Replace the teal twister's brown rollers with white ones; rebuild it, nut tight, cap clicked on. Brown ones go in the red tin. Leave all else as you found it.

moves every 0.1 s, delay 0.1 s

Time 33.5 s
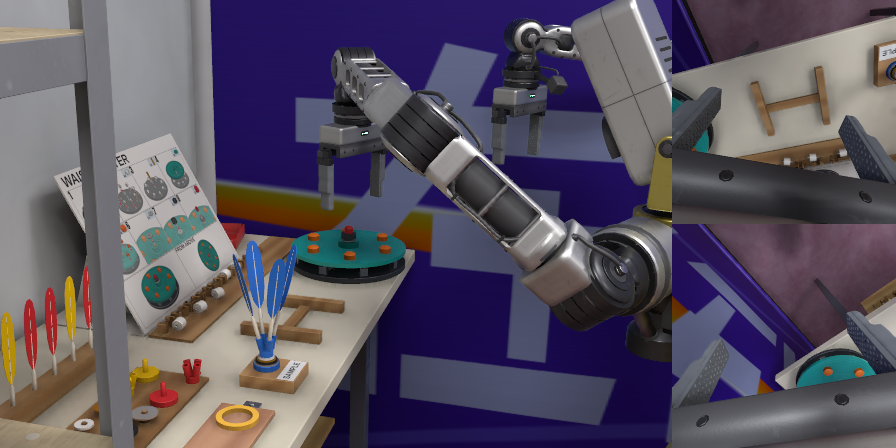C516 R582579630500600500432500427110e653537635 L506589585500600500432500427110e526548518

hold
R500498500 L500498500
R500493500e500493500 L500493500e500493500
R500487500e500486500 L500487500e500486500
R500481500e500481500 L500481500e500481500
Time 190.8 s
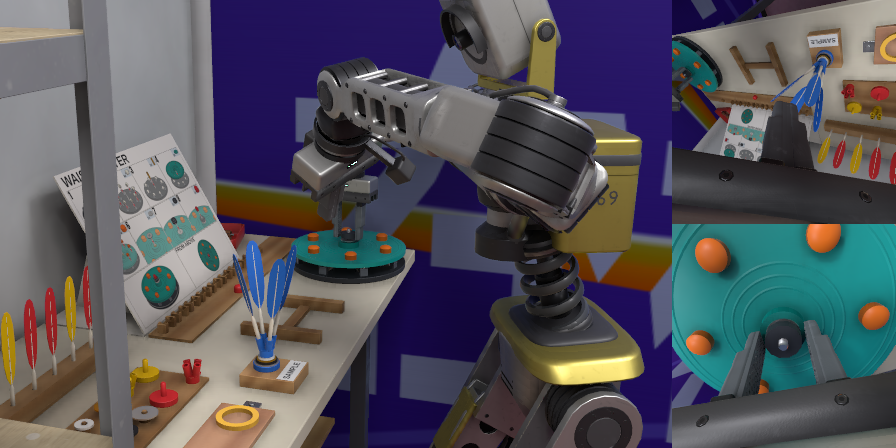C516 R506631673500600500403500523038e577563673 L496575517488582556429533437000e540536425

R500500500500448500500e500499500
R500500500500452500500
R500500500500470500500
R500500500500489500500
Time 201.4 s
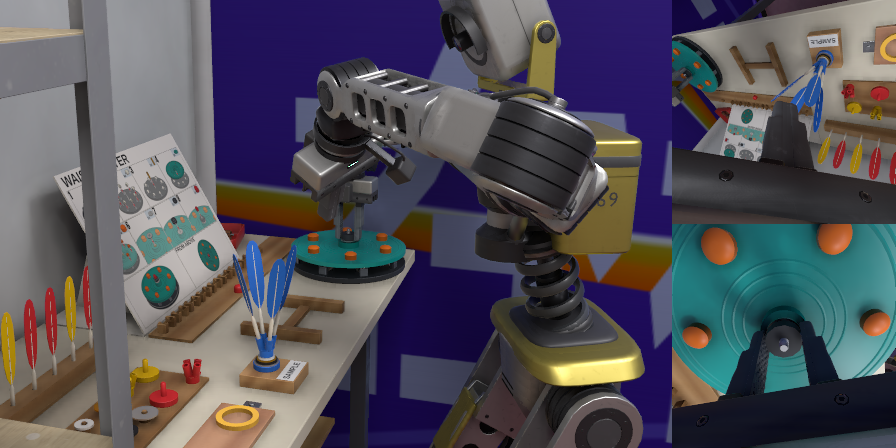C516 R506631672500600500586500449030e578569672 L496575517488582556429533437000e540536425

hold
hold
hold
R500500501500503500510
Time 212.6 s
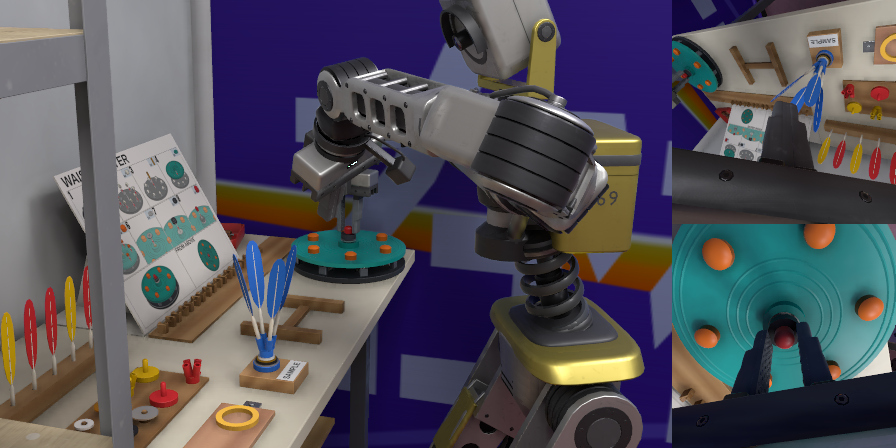C516 R506627673500600500590500456024e579569672 L496575517488582556429533437000e540536425

R500500500500500500476
hold
hold
hold
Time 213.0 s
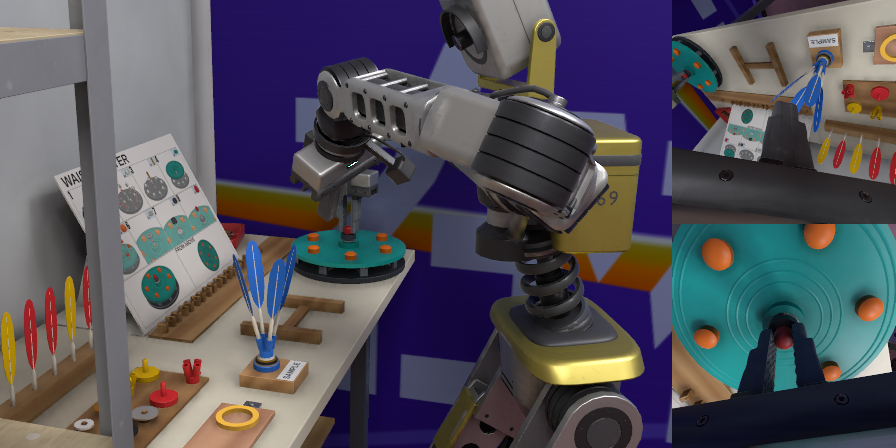C516 R506627672500600500590500456017e579569672 L496575518488582556429533437000e540536425

hold
R500499500
hold
R500498500
hold
hold
R499498500500500500517 L500500500500500500530
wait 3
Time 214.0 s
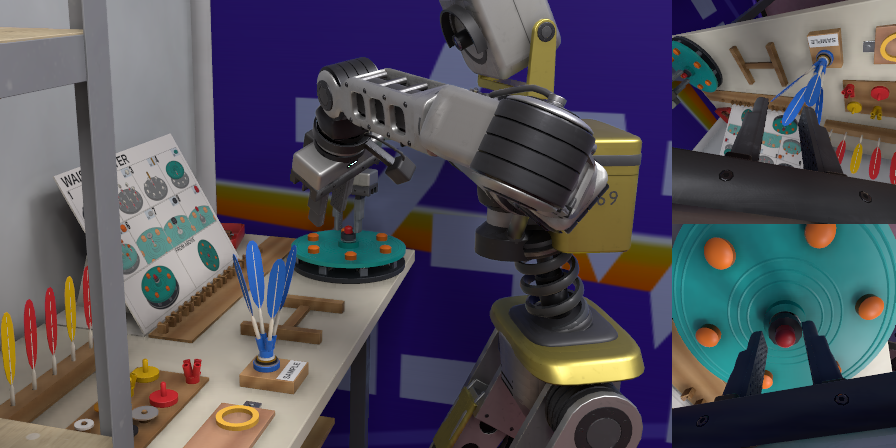C516 R506627673500600500590500456034e578569672 L496575518488582556429533437030e540536425

R501494500500500500509 L500500500500500500530
R501481500
R498470493500500500513e496501501
R493463481e488500504
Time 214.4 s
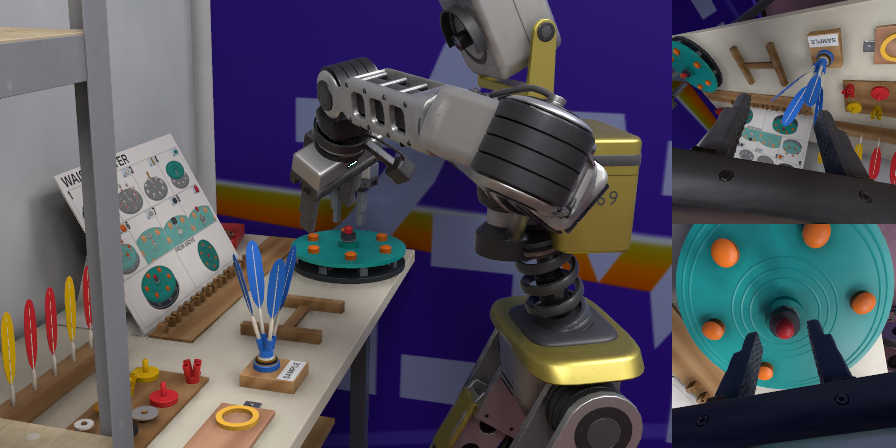C516 R506621672500600500590500456055e579568672 L496575518488582556429533437060e540536425

R487463467500500499510e479496508
R483469455500499499500e468495509
R481473449500499500509
R480475448
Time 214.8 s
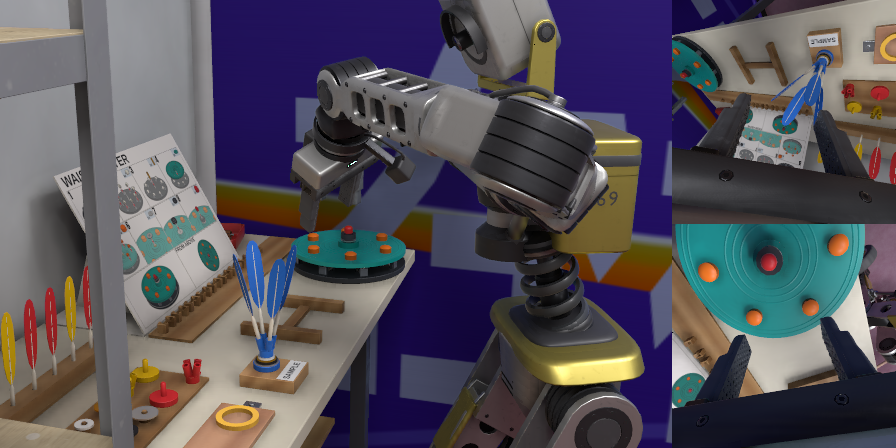C516 R499605654500600501590501457075e566566675 L496575518488582556429533437060e540535425

R483478454499499500505
R487483465
R492490478
R496496491
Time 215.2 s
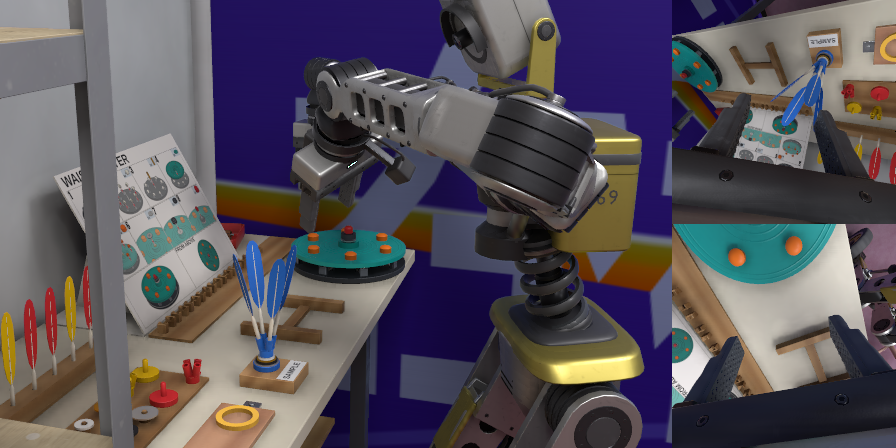C516 R493597638500600500591500457080e551561677 L496575518488582556429533437060e540535425

R499499498
hold
hold
hold
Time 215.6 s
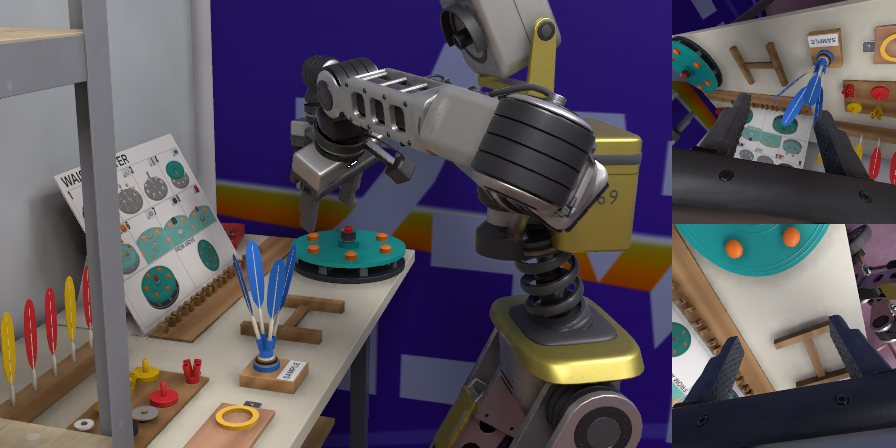C516 R493597637500600500591500458080e551561677 L496575518488582556429533437060e540535425

hold
hold
hold
hold
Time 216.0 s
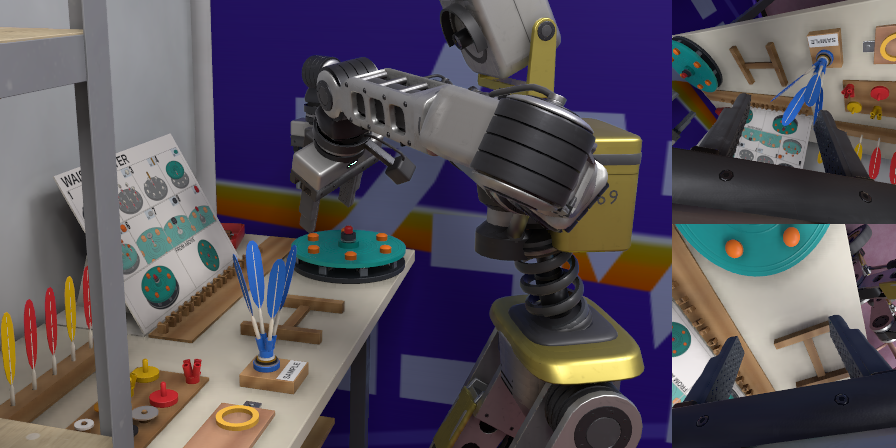C516 R493597637500600500591500458080e551561677 L496575518488582556429533437060e540535425

done
